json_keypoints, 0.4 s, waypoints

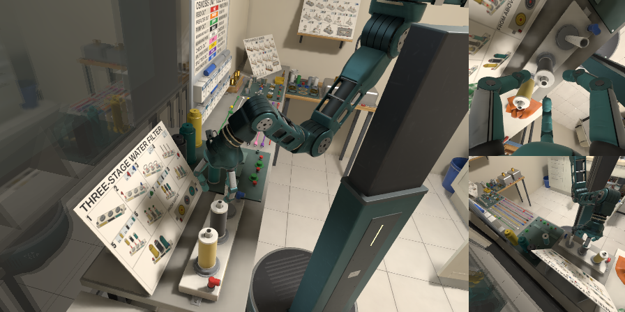R -27 482 198, -1 2 -100, -35 -94 -1, 62, tips 0 -40 152, 34 19 152, -34 19 152. Base. Camera -564 664 697, 77 -30 -56, -31 -95 9
{"arm": {"points": [-25.7, 480.4, 318.2, -13.1, 520.6, 198.6, -41.7, 444.0, 197.8], "thumb": [0.0, -39.7, 152.0], "index": [33.7, 19.5, 152.2], "middle": [-33.8, 19.5, 152.4]}, "base": [0.0, 0.0, 0.000]}

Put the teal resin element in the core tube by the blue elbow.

{"arm": {"points": [64.7, 460.8, 348.4, 84.5, 497.2, 228.6, 44.1, 425.9, 228.3], "thumb": [0.0, -39.9, 152.0], "index": [33.8, 19.4, 152.2], "middle": [-34.0, 19.5, 152.4]}, "base": [0.3, 0.0, 0.000]}
